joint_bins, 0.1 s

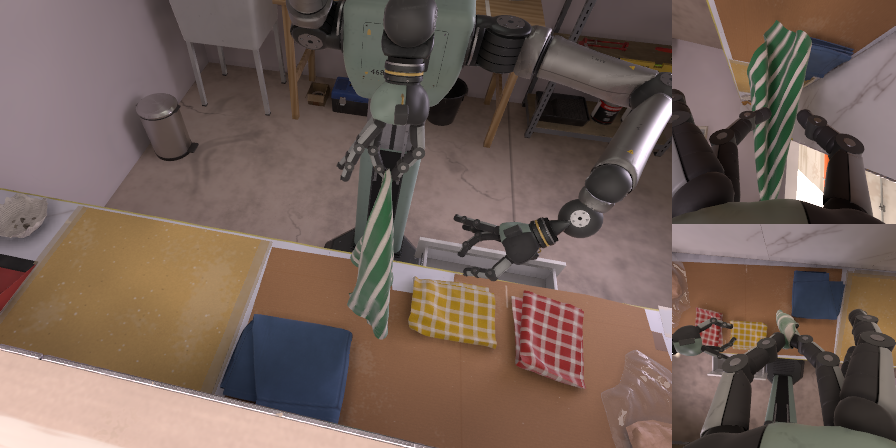R joints 151 -1 -124 82 -57 41 -104, 590 35 1469, 41 5 -91, 16 -99 2, 0, tips 0 -7 145, 23 78 145, 0 7 149, -23 86 142. L joints 92 72 -100 104 -40 31 -31, 554 229 1196, 20 -76 -62, 97 26 -1, 30, tips 0 25 145, 23 -103 129, 0 -23 147, -23 -102 129. Torso joints 924. Base. Camera 1103 48 1979, -59 -13 -79, -22 98 1

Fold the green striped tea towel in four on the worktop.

129 128 127 129 129 130 121 1 128 128 128 128 128 128 128 128 128 128 128 128 128 126 128 125 127 131 126 60 128 128 128 128 128 128 128 128 128 128 128 128 128 128 128 128
